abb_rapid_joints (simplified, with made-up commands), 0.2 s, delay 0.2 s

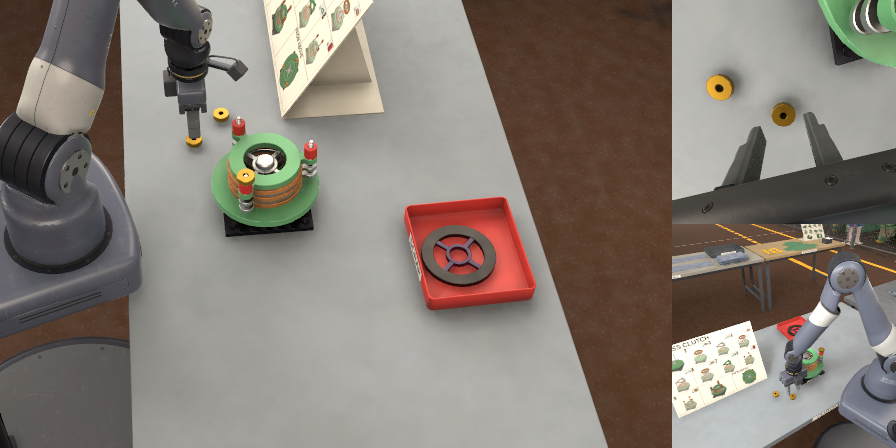R joints -34 42 109 0 30 52, 358 205 858, 0 0 -100, -30 -95 0, 42. Torso joints 541. Base. Camera -95 -1137 2277, 31 56 -77, 90 -44 5
MoveAbsJ [-34.5,41.6,108.7,-0.2,29.5,52.2], v10, fine, tool0;
g_MoveTo 42.2;
Set_torso [541.3];
Set_base [0.0,0.0,0.0];

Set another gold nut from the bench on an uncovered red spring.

MoveAbsJ [-34.6,46.5,108.3,-0.3,25.0,52.4], v100, fine, tool0;
Set_base [-0.2,0.1,0.0];
